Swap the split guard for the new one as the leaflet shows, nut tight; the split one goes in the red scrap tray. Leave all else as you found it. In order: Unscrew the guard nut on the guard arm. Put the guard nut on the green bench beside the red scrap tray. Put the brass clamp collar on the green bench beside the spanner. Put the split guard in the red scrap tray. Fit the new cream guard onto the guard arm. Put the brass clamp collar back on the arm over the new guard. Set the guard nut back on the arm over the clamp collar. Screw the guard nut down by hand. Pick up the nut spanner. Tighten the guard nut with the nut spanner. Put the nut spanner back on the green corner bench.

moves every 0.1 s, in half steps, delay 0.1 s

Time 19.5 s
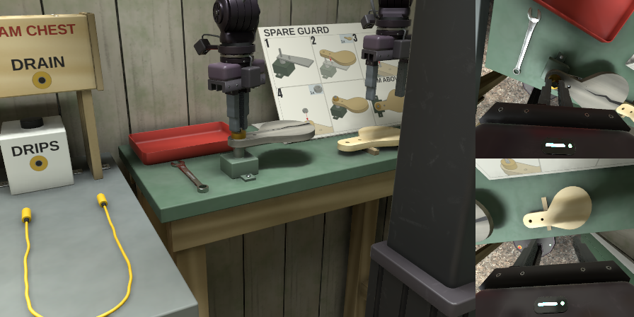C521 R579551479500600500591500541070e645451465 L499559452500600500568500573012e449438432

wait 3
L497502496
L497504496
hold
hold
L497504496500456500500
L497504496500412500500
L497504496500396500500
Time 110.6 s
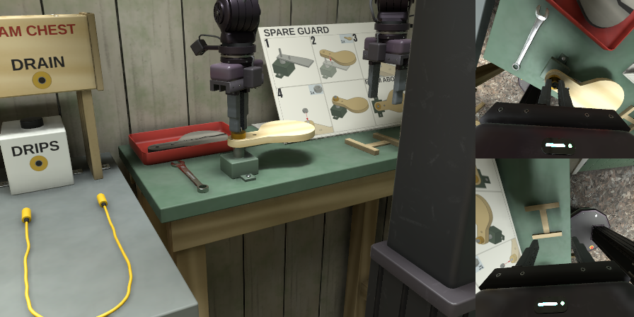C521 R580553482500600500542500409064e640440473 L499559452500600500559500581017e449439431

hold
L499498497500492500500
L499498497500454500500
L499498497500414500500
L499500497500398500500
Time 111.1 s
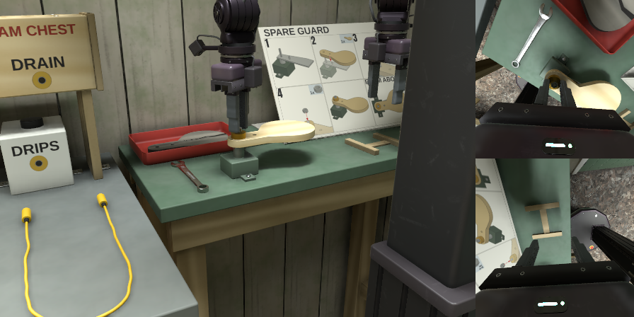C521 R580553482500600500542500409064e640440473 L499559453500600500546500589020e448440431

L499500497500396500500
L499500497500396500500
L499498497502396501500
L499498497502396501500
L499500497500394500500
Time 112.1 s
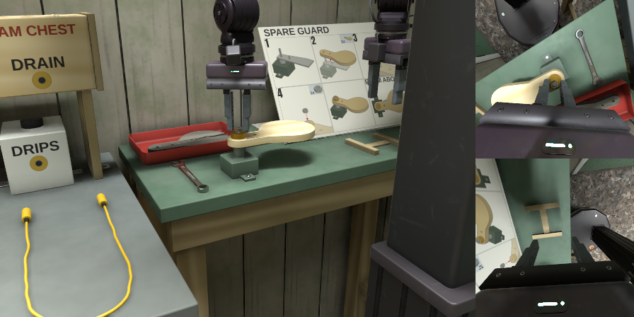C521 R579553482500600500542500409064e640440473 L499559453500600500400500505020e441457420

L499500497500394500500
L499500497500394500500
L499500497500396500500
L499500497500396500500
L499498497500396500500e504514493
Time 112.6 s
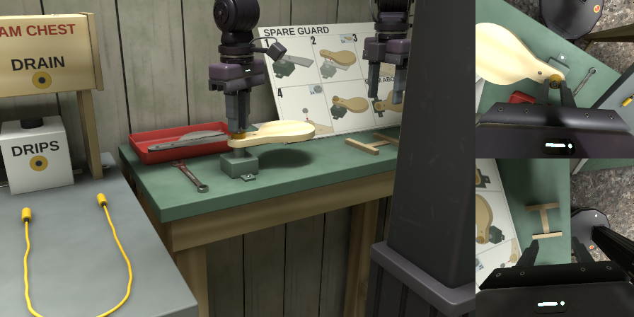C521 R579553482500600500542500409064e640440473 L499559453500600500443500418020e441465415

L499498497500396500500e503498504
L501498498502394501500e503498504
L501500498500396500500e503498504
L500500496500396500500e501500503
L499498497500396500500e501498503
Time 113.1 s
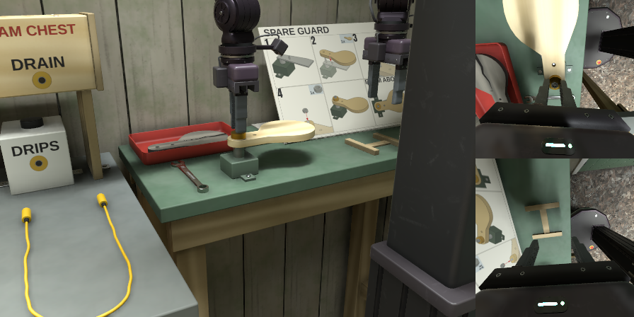C521 R580553482500600500542500409064e640440473 L499559453500600500548500412020e441467414

L499498497500396500500
L497498496500394500500e502500501
L497500496500402500500
L499498497500440500500e502502501
hold
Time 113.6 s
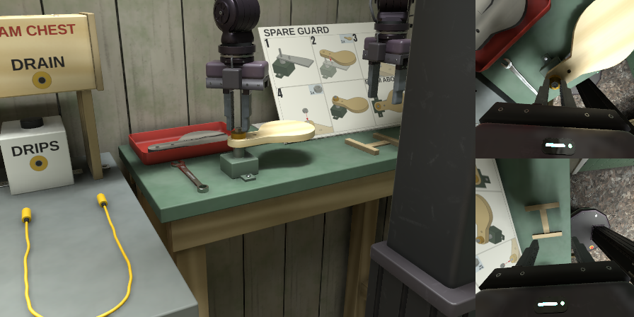C521 R580553482500600500542500409064e640440473 L499559452500600500598500481020e441468413

L501500498
L501500498500500500480
hold
hold
hold
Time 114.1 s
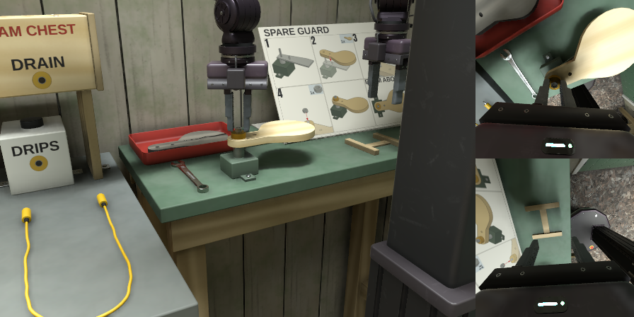C521 R580553482500600500542500409064e640440473 L499559452500600500600500490020e441468414

hold
L499498497
hold
hold
L499498497501544498500
L499498497501590498500
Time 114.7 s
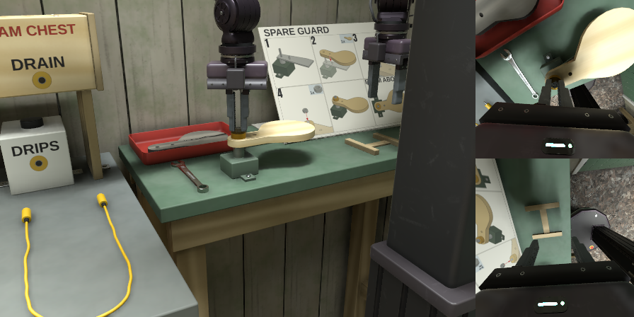C521 R580553482500600500542500409064e640440473 L499559452500600499599500490012e441468414

L499498497500604500500
L499498497500604500500e503472521
L499498497500604500500
L499498497500606500500
L499498497500606500500e504472520
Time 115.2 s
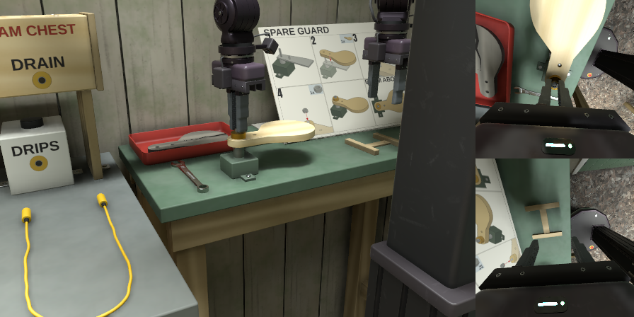C521 R580553482500600500542500409064e640440473 L499559452500600500542500409012e441460418

L499498497500604500500
L499498497500604500500
L499498497500604500500e508468520
L499498497501604498500
L499498497501606498500
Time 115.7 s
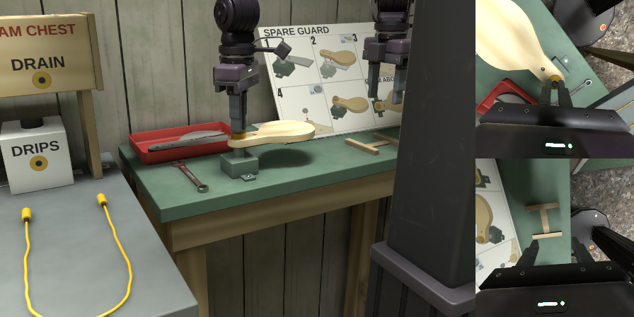C521 R579553482500600500542500409064e640440473 L499560452500600499454499411012e442454423

L499498497502606501500e514466522
L499498497502604501500
L499498497500604500500
L499498497500604500500
L499498497500604500500e509484509
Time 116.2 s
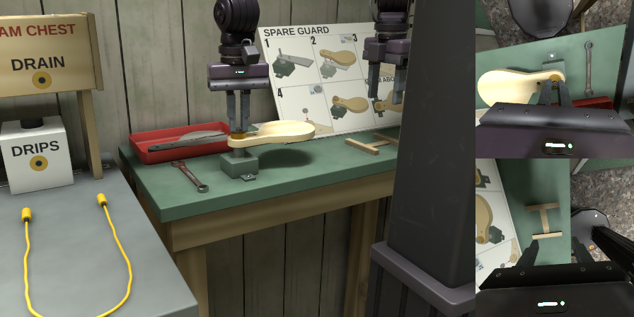C521 R580553482500600500542500409064e640440473 L499560452500600500400500491012e445445428

L499498497500604500500e505496504
L499498497500606500500e503494504
L499498497500606500500e502500501
L499498497500604500500e497506496
L499498497500604500500e502500501
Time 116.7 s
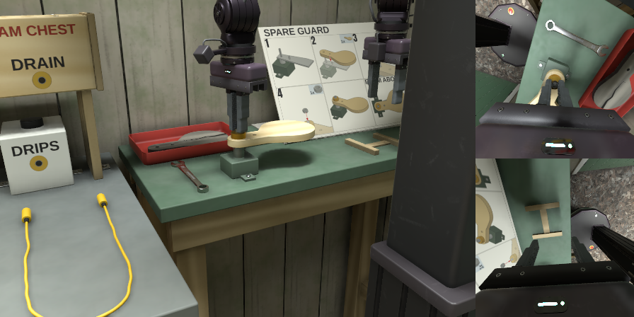C521 R579553482500600500542500409064e640440473 L499560452500600500439500580012e447443429

L499498497500604500500e502500501
L499498497500606500500e504498502
L499498497498606499500e505496504
L499498497498598499510
L499498497500560500508
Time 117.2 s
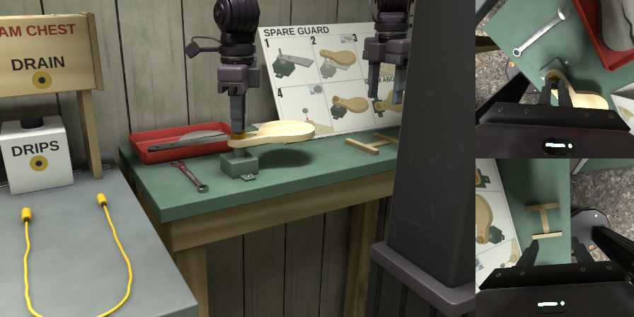C521 R580553482500600500542500409064e640440473 L499560452500600500535500594012e447442430

L499498497500520500500
hold
L499500497500492500500
L499500497500454500500
L499500497500416500500
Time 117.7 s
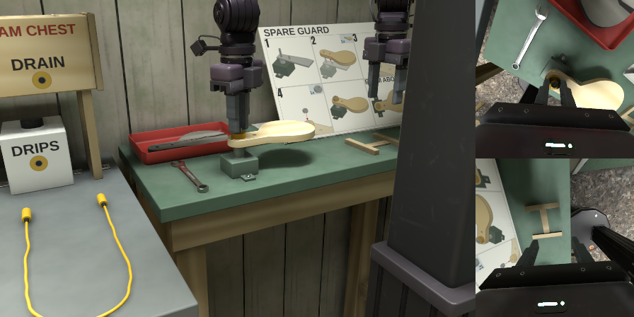C521 R580553482500600500542500409064e640440473 L499560453500600500553500585020e447442430

L499498497502398501500
L497498496502396501500
L499500497500396500500
L499500497500394500500
L499500497500394500500
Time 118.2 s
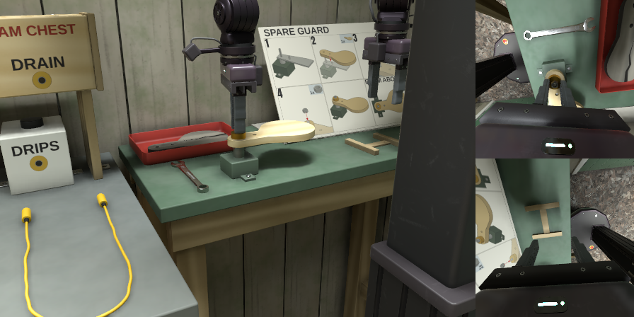C521 R579553482500600500542500409064e640440473 L499560452500600500469500595020e443449426

L499500497500396500500
L499498497500396500500
L499498497502396501500
L499500497502396501500
L499500497500396500500
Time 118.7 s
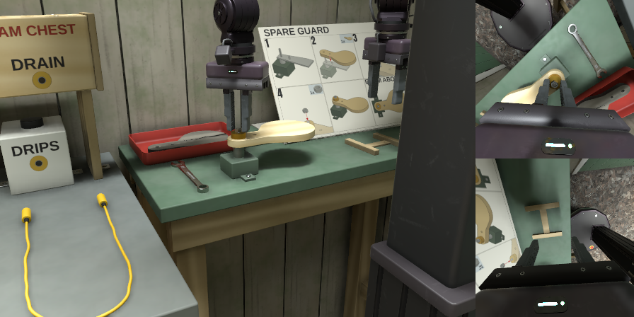C521 R579553482500600500542500409064e640440473 L499560452500600500401500515020e441460419

L499498497500396500500
L499498497500394500500
L499500497500394500500
L499500497500396500500
L499500497500396500500e504512493
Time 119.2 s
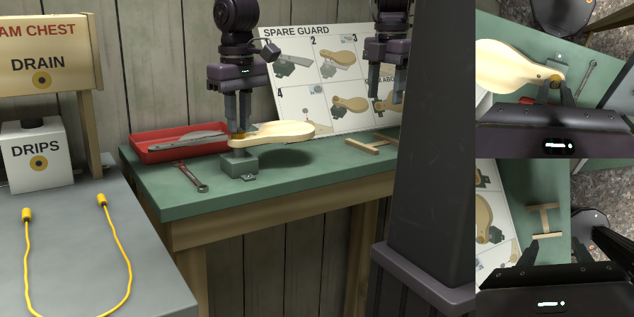C521 R580553482500600500542500409064e640440473 L499560452500600500428500431020e440466415

L499500497500396500500e504498502
L501498498502396501500e502500501
L499498497500394500500e503498504
L499498497500394500500e503500504
L499498497500396500500e502496505
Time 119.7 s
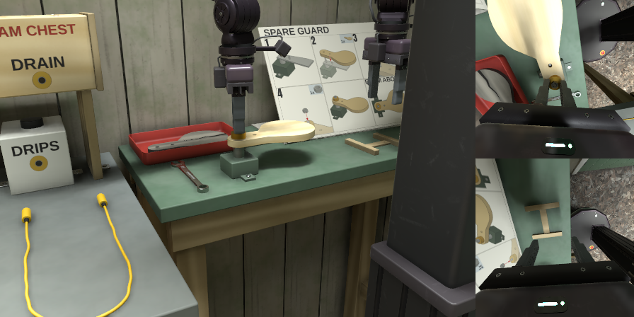C521 R580553482500600500542500409064e640440473 L499560452500600500520500402020e441467413

L500500496500396500500
L499498497500396500500e502502501
L499500497500394500500e502500501
L501498498500402500500e502494505
L499500497500440500500
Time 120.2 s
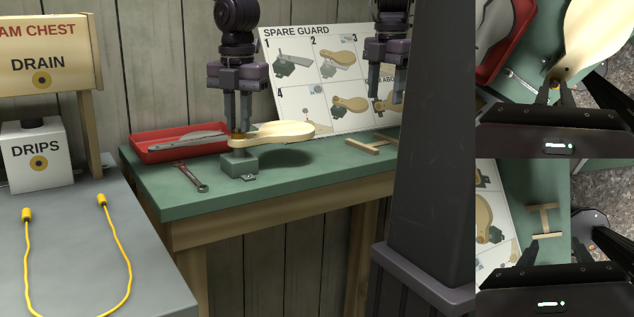C521 R579553482500600500542500409064e640440473 L499560452500600500593500464020e441468413

hold
L499498497500498500500
L499498497500500500480
hold
hold
hold
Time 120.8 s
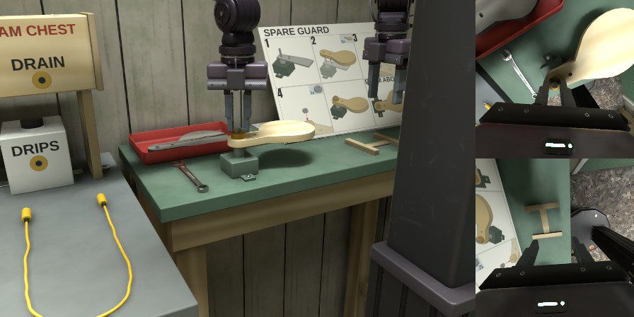C521 R580553482500600500542500409064e640440473 L499560453500600500600500490020e441467414

hold
hold
hold
hold
L499498497501544498500e499484511
L499498497501590498500
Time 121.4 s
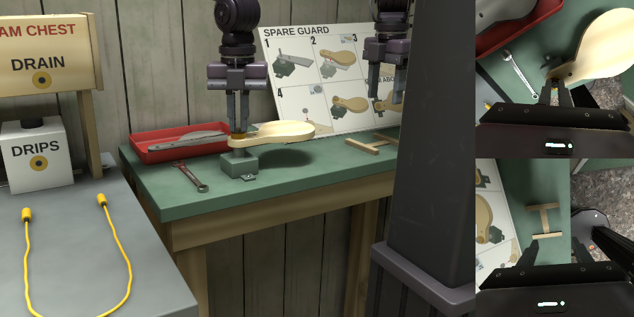C521 R579553482500600500542500409064e640440473 L499560453500600500599500485012e441467414

L499498497500604500500
L499498497500604500500
L499498497500604500500e503470521
L499498497500604500500
L499498497500604500500
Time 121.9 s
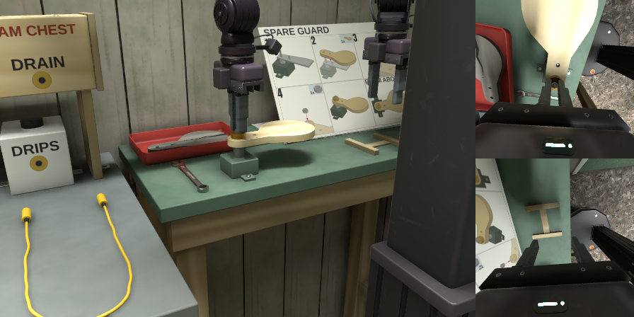C521 R580553482500600500542500409064e640440473 L499560452500600500533500405012e441459419

L499498497502606501500
L499498497502606501500e507466521
L499498497500604500500
L498498499500604500500
L498498499500604500500
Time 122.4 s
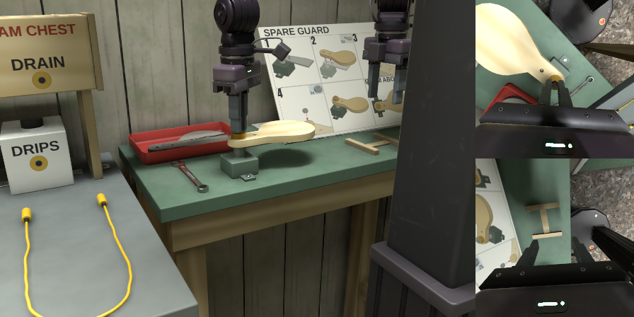C521 R580553482500600500542500409064e640440473 L499560452500600500446500416012e443452424

L498498499500604500500e516466521
L498498499500604500500
L498498499500606500500
L498498499501606498500e509484509
L498498499501604498500e502498501
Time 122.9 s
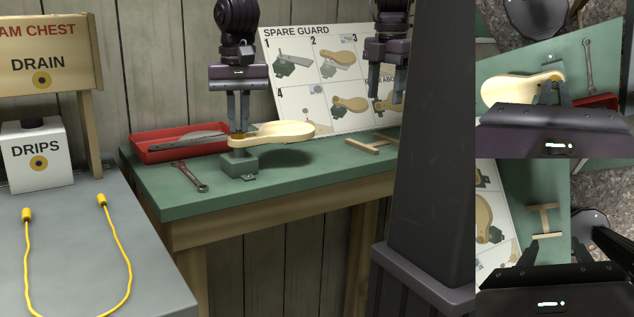C521 R580553482500600500542500409064e640440473 L499560452500600499401500512012e447443429

L500498500503604499500e502500501
L500498500503606499500e502500501
L501498498500604500500e498502499
L501498498500604500500e502500501
L501498498500604500500e500500500
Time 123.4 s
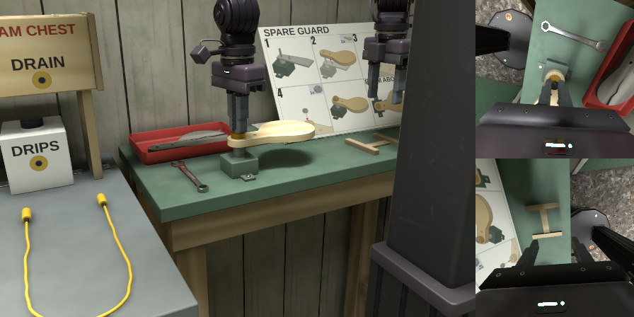C521 R579553482500600500542500409064e640440473 L499560452500600500447500585012e447443429

L501498498500606500500e500502500
L501498498500604500500e502498501
L501498498500604500500
L501498498498598499500
L499498497500560500500
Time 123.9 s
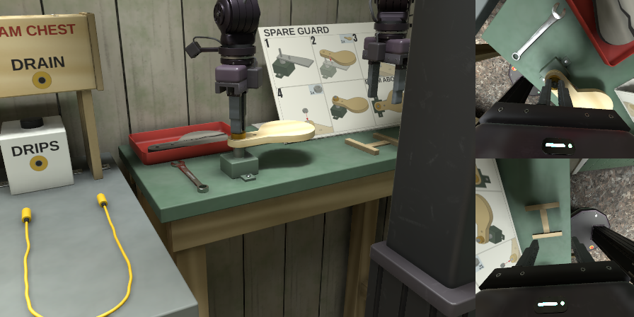C521 R579553482500600500542500409064e640440473 L499560452500600500543500590012e448441430

L499498497501522498500
hold
L499498497500500500500
hold
hold
L499498497500500500510
